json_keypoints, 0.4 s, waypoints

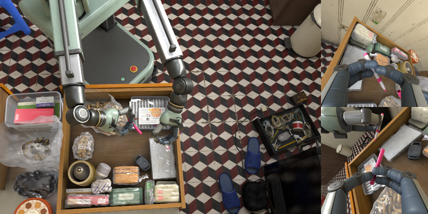R 565 -331 184, 46 58 -67, 27 -81 -52, 0, tips 0 -11 130, 12 3 129, -12 8 131. L 706 -314 182, 28 -73 -62, -55 -66 52, 0, tips 0 8 130, 12 -2 129, -12 -8 131. Camera 813 -568 1268, -18 31 -93, 75 66 8
{"right": {"points": [509.3, -400.6, 264.0, 562.4, -322.8, 188.9, 567.8, -339.1, 178.6], "thumb": [0.0, -11.0, 129.7], "index": [11.5, 3.5, 128.8], "middle": [-11.5, 8.4, 130.7]}, "left": {"points": [672.4, -226.6, 257.3, 700.7, -320.5, 187.5, 711.7, -307.4, 177.2], "thumb": [0.0, 8.2, 129.7], "index": [11.5, -1.7, 128.5], "middle": [-11.5, -8.4, 130.8]}}

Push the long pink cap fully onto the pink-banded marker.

{"right": {"points": [524.5, -369.7, 266.5, 576.6, -289.3, 193.5, 582.4, -305.2, 182.8], "thumb": [0.0, -8.5, 127.9], "index": [11.5, 3.0, 128.7], "middle": [-11.5, 2.7, 127.5]}, "left": {"points": [672.5, -226.4, 257.4, 700.7, -320.3, 187.6, 711.8, -307.2, 177.2], "thumb": [0.0, 5.2, 129.4], "index": [11.5, -1.1, 128.5], "middle": [-11.5, 0.1, 125.3]}}
